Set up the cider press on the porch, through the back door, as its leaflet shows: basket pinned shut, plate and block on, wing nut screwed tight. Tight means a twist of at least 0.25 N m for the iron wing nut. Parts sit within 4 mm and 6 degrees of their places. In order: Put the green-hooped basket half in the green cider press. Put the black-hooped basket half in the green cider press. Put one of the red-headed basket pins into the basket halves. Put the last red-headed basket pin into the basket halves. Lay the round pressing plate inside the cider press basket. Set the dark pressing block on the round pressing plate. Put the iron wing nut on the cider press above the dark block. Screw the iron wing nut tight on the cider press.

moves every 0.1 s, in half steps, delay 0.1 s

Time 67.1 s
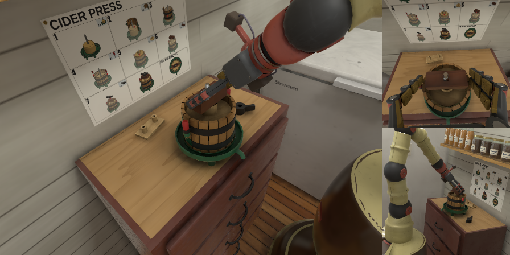C544 R503577359448571547568500574114e627473312

hold
hold
R507480497
R509460496500500500460
R511444494499496504460
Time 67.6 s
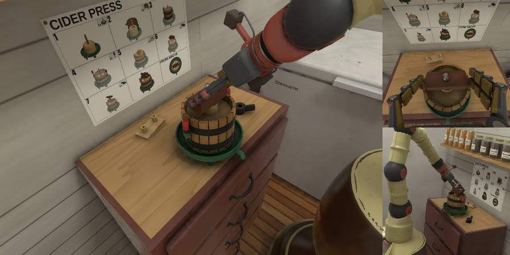C544 R503575359448571547568500574114e627473312

R512440502500494510460
R515442528502486519500
R521448555505478524460
R537474579508476520460
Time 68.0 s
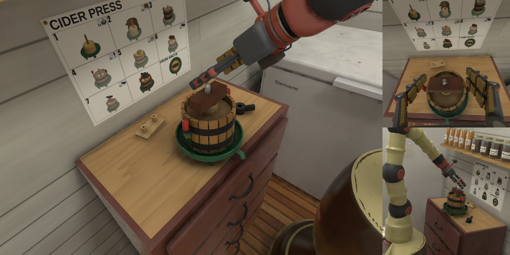C544 R505564361439566544562505578097e637472310

R548496592512478513467
R556520593513480505500
R563532591513482499500e472498488
R569544580509480494500e468504497
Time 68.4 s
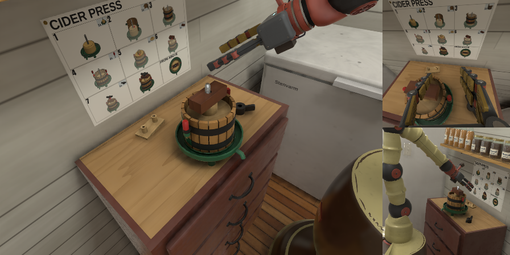C544 R514566378427557537548504588070e640472305

R572552566508476491500e461506510
R571566552506472491500e450502533
R567578542504468491500
R563586531502462490500
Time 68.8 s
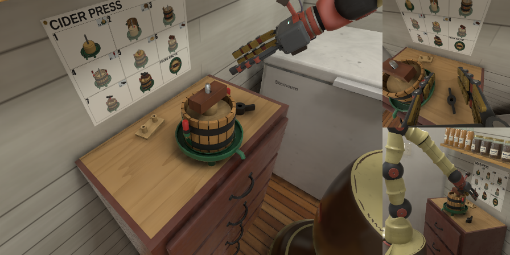C544 R528578391424560526531497595060e632472307

R557588522497460493500
R545582511494462499500
R530570504493466503500
R513554499495476503500
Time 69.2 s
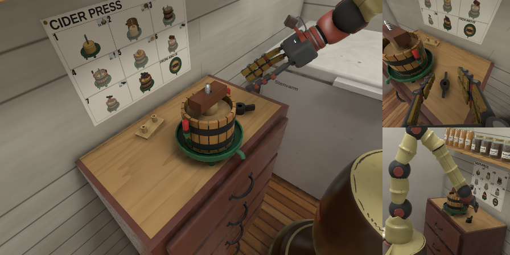C544 R538595395422562504504498600060e621474326

R499538496498488502500
R495518497
hold
hold
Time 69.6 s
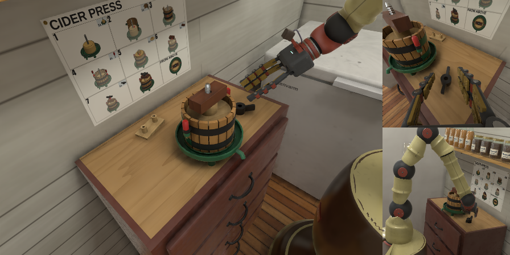C544 R538602395421561496495500600060e617477339

hold
hold
R500498498
R500500498
R493514494
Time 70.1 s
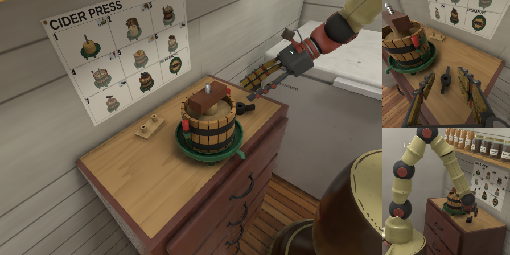C544 R538602395421561497495500600060e617477339

R485528493
R481542494500498498500
R480544496
R482540496500500500500
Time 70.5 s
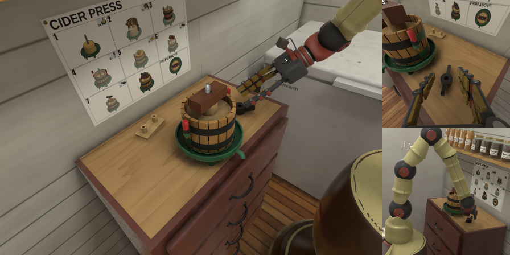C544 R535609394422562496495500600060e614479343

R487532495
R495516497
hold
hold
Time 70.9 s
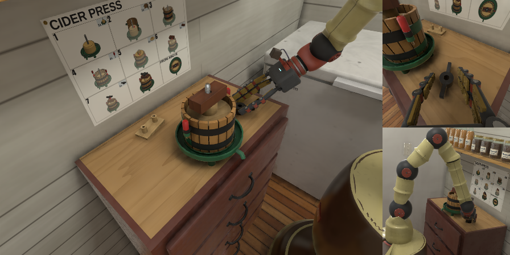C544 R532615394421562496495500600060e610482349

R500498498500500500464
R500498498
hold
hold
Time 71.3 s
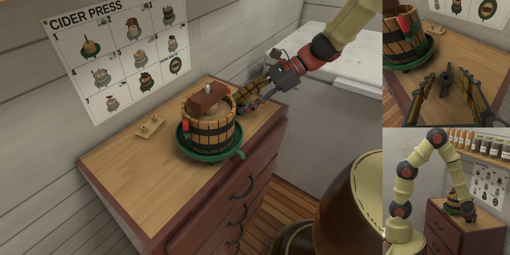C544 R532615394421562496495500600060e610483349

hold
hold
hold
hold
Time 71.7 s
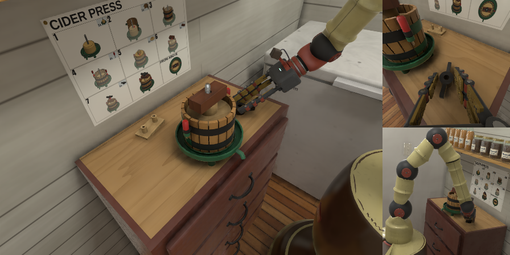C544 R532615394421562496495500600038e610483349

hold
hold
hold
hold
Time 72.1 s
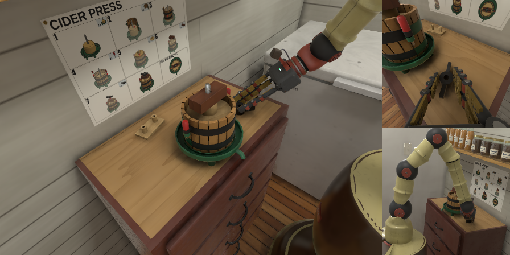C544 R532615394421562496495500600036e610482349

hold
hold
R499496494
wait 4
R500478498
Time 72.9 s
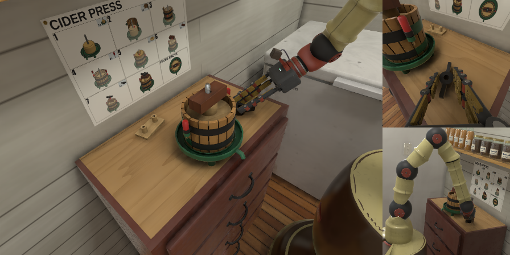C544 R532615394421562496495500600036e610482348

R498458498500504500500
R490436500503512496500
R478422499503524495500
R460410498503536495500
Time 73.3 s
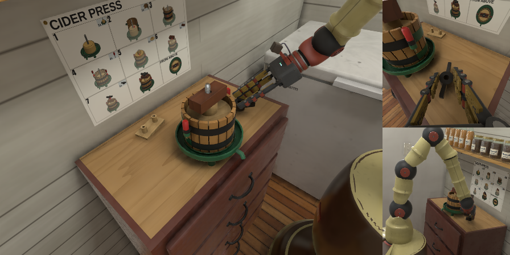C544 R531608394422563499498500600036e613479342

R448402495502544498500
R443398488502546500500
R442398482502546502500
R445398470501544504500
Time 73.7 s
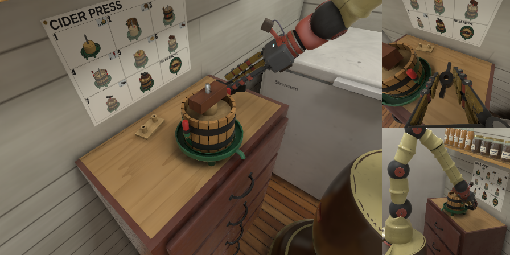C544 R522591393427565522527498596036e621473321

R447402458501542506500
R452404445501538506500
R458410436501536506500
R466416428501534506500
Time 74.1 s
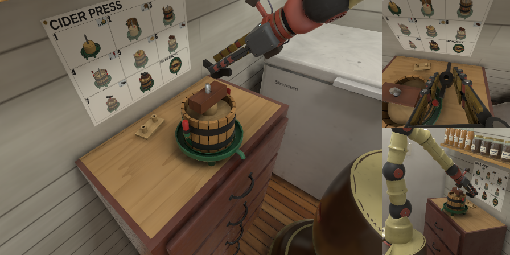C544 R511572385435563543555498584036e631473310

R472422421499534506500
R477430414497536505500
R481442412497540504500
R489476424498540500500
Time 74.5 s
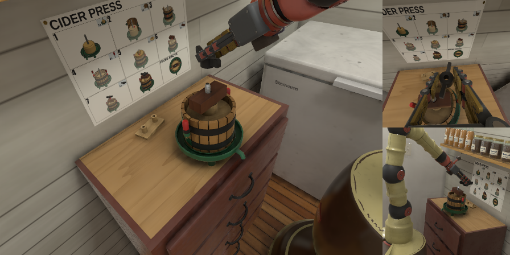C544 R505556369446561558574501567036e636473311

R498510442499538496500
R502534472501524496500
R504536493
R505522505
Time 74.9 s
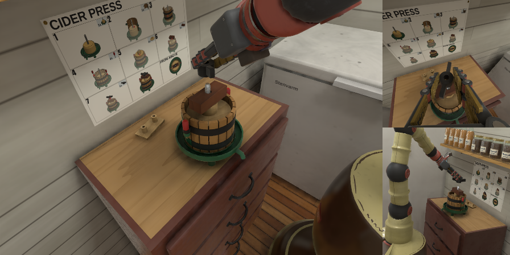C544 R503556356463562569588500547036e625473312

R507506506500500500500
hold
hold
hold
